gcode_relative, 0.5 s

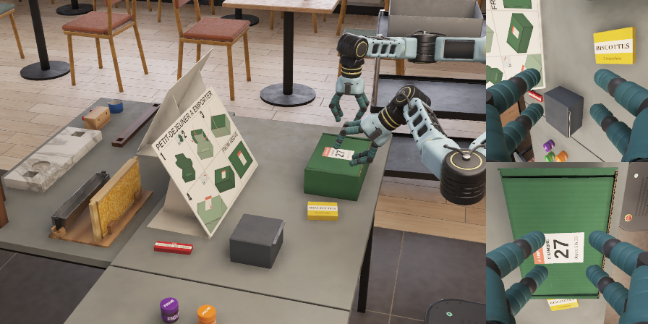R 527 -70 191, 0 1 -100, -100 2 0, 37, tips 19 -26 131, 19 27 131, -19 26 131, -19 -27 131. L 488 198 216, 69 -1 -72, -72 1 -69, 46, tips 18 31 131, 19 -31 131, -19 -31 131, -19 31 131. Base. Camera 287 1698 1018, 27 -83 -49, -95 -30 -2

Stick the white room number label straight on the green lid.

T1 G91 G1 X5.5 Y-18.3 Z21.8 A0.0 B0.0 C0.0 S36.5
T2 G91 G1 X0.4 Y-0.1 Z0.2 A0.0 B0.0 C0.0 S46.4
